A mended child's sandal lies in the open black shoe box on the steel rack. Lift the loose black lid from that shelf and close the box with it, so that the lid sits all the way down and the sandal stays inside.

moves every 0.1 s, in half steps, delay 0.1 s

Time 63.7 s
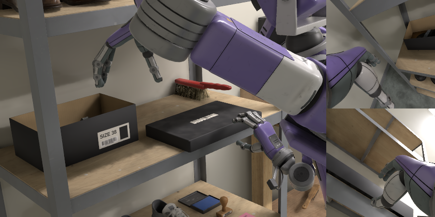C518 R550627577435509576493400506055t515512624i521582625m504582625r488582622e632598562 L481559489500600500600500493096t515512623i521394624m504394625r487393622e503520411

R495502504
hold
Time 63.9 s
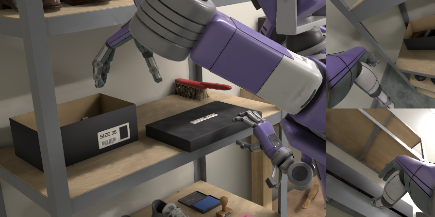C518 R549628578436510576494400507055t515512624i521582625m504582625r488582622e633598561 L480560489500600500600500493096t515512623i521394624m504394625r487393622e503520411

hold
hold
hold
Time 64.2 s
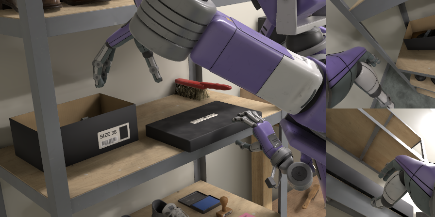C518 R549628578435510576494400507055t515512624i521582625m504582625r488582622e633598561 L480560489500600500600500493096t515512623i521394624m504394625r487393622e503520411

R493500507t500505500i500495500m500495500r500495500
R484500516
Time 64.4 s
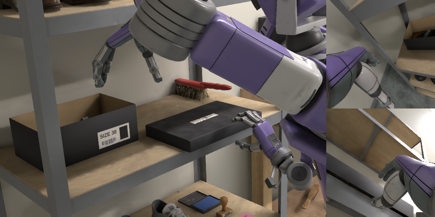C518 R549628578435510576494400507055t515512624i521582625m504582625r488582622e633599561 L480560489500600500600500493096t515512623i521394624m504394625r487393622e503520411

R482502519t500505500i500495500r500495500
R484502518t500504500i500495500m500495500r500495500
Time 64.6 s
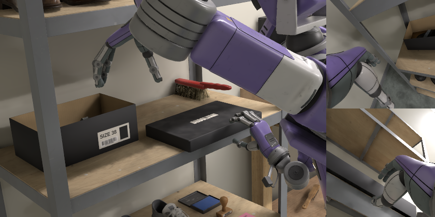C518 R547628580435510576494400507047t515516624i521578625m504578625r488578622e632599562 L480560489500600500600500493096t515512623i521394624m504394625r487393622e504520411

Rt500504500i500495500r500495500
R498500503i500495500m500496500r500495500
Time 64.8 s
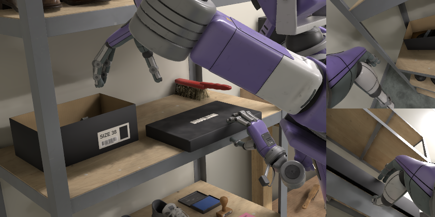C518 R545628582435510576494400507043t515518624i521575625m504576625r488576622e631600563 L480560489500600500600500493096t515512623i521394624m504394625r487393622e504520411

Rt500504500i500495500m500496500r500495500
Rt500504500i500495500m500496500r500495500
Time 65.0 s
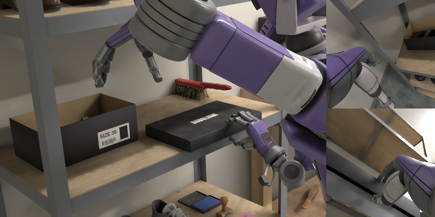C518 R545628582435510576494400507038t515520624i521572625m504573625r488573622e631600563 L480560489500600500600500493096t515512623i521394624m504394625r487393622e504520411

Rt500504500i500499500m500496500r500495500
Rt500504500m500501500r500500499
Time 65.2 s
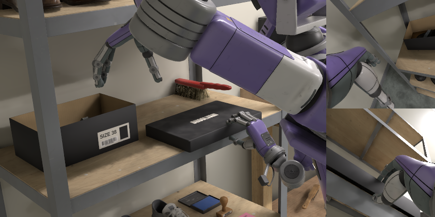C518 R545628582435510576494400507034t515522624i521571626m504571625r488570622e631600563 L480560489500600500600500493096t515512623i521394624m504394625r487393622e504520411

Rt500504499i500496499m500499500r500498499
Rt501513497i500490498m500497499r500497499
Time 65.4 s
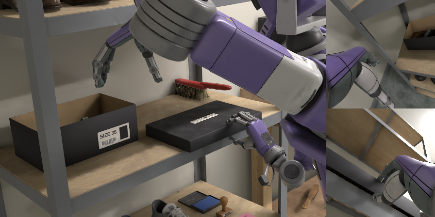C518 R545628582435510576494400507034t515523624i521571626m504572625r487571622e631600563 L480560489500600500600500493096t515512623i521394624m504394625r487393622e504520411

Rt502521494i500485496m500493498r500497499
R500496500t502523494i499485496m500493498r500497499
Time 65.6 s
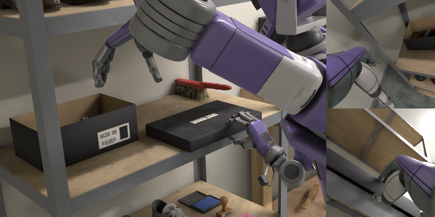C518 R545628582435510576494400507032t515524624i521570625m504571625r487570621e631600563 L480560489500600500600500493096t515512623i521394624m504394625r487393622e503520411

R500480500503500502500t502523493i499485496m500492498r500496499
R499458502507500505500m500493498r500497500
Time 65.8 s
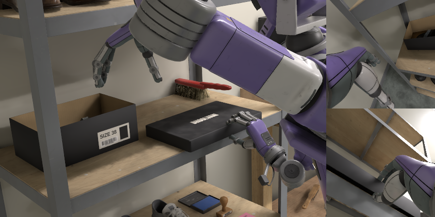C518 R545627582435509576494400507030t515524624i521569625m504570625r487570621e631599563 L480560489500600500600500493096t515512623i521394624m504394625r487393622e503520411

R494440508505502506500e503474520
R486426517505502506500e500468527
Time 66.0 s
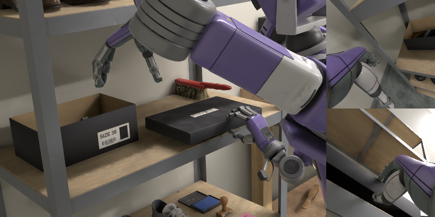C518 R545622582435506576496400505030t516525624i521569625m504569625r487569621e632598564 L480560489500600500600500493096t515512623i521394624m504394625r487393622e503520411

R480420525507500507500t501522493i500485496r501496499e498464530
R479420526507500507500e497464528
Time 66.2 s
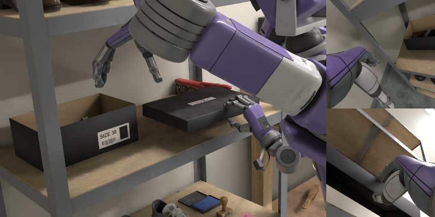C518 R543613584436504576498400503030t516525624i521569625m504569625r487569622e632594567 L480560489500600500600500493096t515512623i521394624m504394625r487393622e503520411

R481424523507500507500e495464528
R485434521505500506500
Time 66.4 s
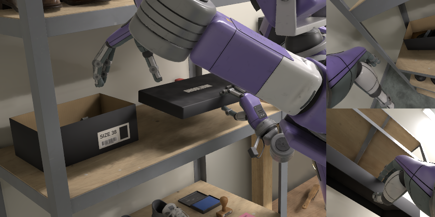C518 R540602588435499576501400500030t516524624i521569625m504569625r488569621e631588572 L480560489500600500600500493096t515512623i521394624m504394625r487393622e503520411

R488450516
R492466511503500502500
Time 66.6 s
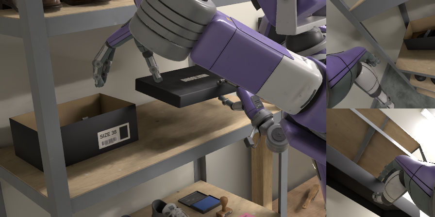C518 R539597590435498576502400499030t516524624i521569625m504569625r488569621e631586573 L480560489500600500600500493096t515512623i521394624m504394625r487393622e504520411

R497484505
R499496502
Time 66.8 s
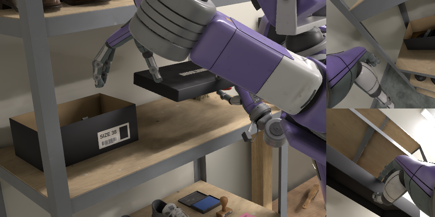C518 R538594590435497576503400498030t516524624i521569625m504569625r488569621e631584574 L480560489500600500600500493096t515512623i521394624m504394625r487393622e503520411

hold
hold
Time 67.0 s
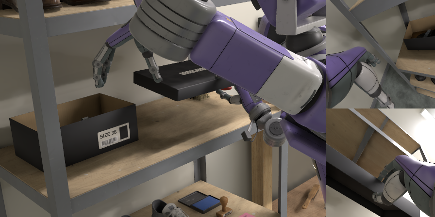C518 R538594591435497576503400498030t516524624i521569625m504569625r488569621e631584574 L480560489500600500600500493096t515512623i521394624m504394625r487393622e503520411

R474498489
R442498478499500502500t500523494r500497500
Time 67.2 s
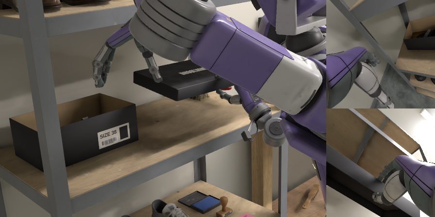C518 R538594590435497576503400498030t516524624i521569625m504569625r488569621e631584574 L480560489500600500600500493096t515512623i521394624m504394625r487393622e503520411

R421498470e441574517
R407496465e426584514
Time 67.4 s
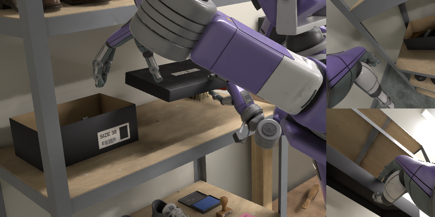C518 R530594587436497577504400499030t516524624i521569625m504569625r488569622e627590575 L481560489500600500600500493096t515512623i521394624m504394625r487393622e503520411

R405496464e419586503
R405496464499500502500e417586492
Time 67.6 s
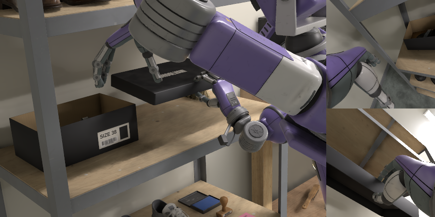C518 R520593584436496577504400499030t515524624i521568625m504569625r488569622e619599576 L480560489500600500600500493096t515512623i521394624m504394625r487393622e503520411

R404498463e410584482
R404498463498498499500t501523493r500496499e409572476
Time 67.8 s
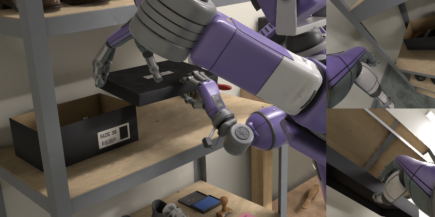C518 R509593580436496577505400499030t515524624i521568625m504569625r488569622e609609575 L481560489500600500600500493096t515512623i521394624m504394625r487393622e503520411

R401498463
R401496463
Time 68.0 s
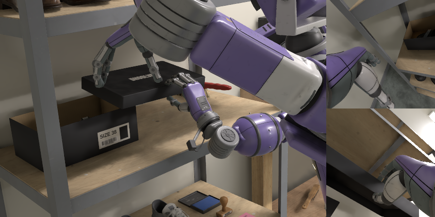C518 R499593575436497577505400500030t515524624i521568625m504569625r488569622e599618573 L480560489500600500600500493096t515512623i521394624m504394625r487393622e503520411

R404496463497498500500
R402496462
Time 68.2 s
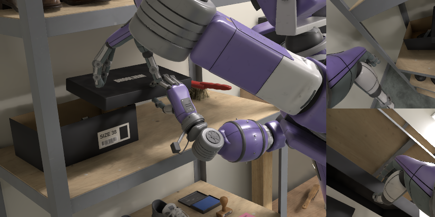C518 R488592572436497577505400500030t515524624i521568625m504569625r487569622e589624568 L480560489500600500600500493096t515512623i521394624m504394625r487393622e503520411

R402498462e403528460
R405500464e406516462
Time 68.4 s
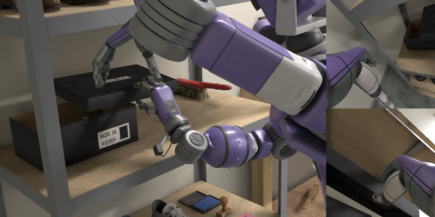C518 R477592567436497577505400501030t515524624i521568625m504569625r487569622e577629563 L480560489500600500600500493096t515512623i521394624m504394625r487393622e503520411

R406502467499498502500e409510459
R409502469e416502459
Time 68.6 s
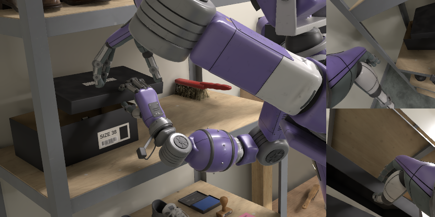C518 R467591564436497577505400501030t515524624i521568625m504569625r487569622e567631559 L480560489500600500600500493096t515512623i521394624m504394625r487393622e503520411

R428504478
R447504484
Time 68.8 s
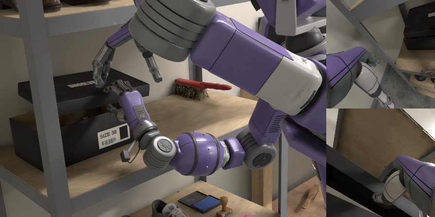C518 R457591560436497577506400501030t515524624i521568625m504569625r487569622e557632554 L480560489500600500600500493096t515512623i521394624m504394625r487393622e503520411

R474504491
hold
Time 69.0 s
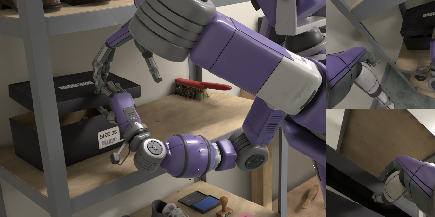C518 R453592559436497577506400501030t515524624i521568625m504569625r487569622e552631551 L480560489500600500600500493096t515512623i521394624m504394625r487393622e503520411

R500500500500498500500
R500500500
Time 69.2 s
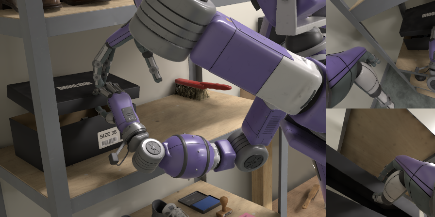C518 R452592559436497576506400501030t515524624i521568625m504569625r487569622e551631550 L480560489500600500600500493096t515512623i521394624m504394625r487393622e503520411

R500502500
R500514500498500499500
